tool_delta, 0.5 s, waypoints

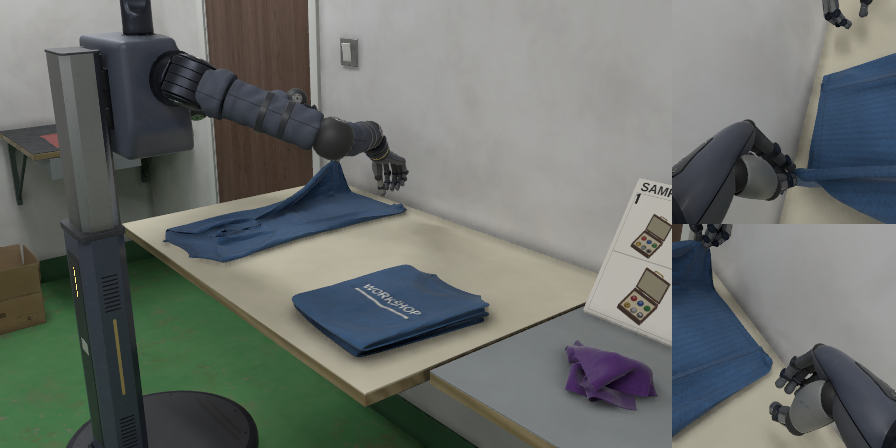R 129 581 2011, 7 99 12, 49 -14 86, 18, tips 15 30 124, 21 63 125, 4 63 125, -13 64 122, -27 65 109. L -11 565 2312, 12 99 9, -97 10 23, 0, tips 15 -37 126, 21 -51 126, 4 -51 126, -13 -47 122, -28 -49 110. Base. Camera 1489, -1 32 95, 100 2 0

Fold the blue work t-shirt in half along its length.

R500500500500500500501t500500500i500500500m500500500r500500500l499500500 L514470494504494513500t502475490i499513495m501506497r500499500l500500500 B500500500
